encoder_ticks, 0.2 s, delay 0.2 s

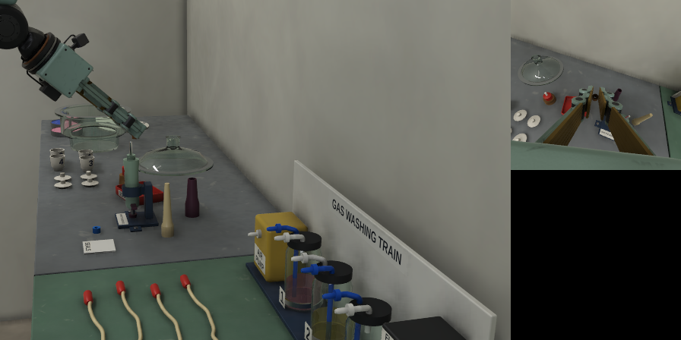R joints 23 46 126 -119 44 -10, 647 -480 193, 17 -73 -66, -97 -23 1, 15. Torso joints 226. Camera -846 -320 526, 92 -27 -28, -28 -96 2
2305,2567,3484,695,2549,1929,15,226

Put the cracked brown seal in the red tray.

2314,2671,3429,565,2571,2002,10,226
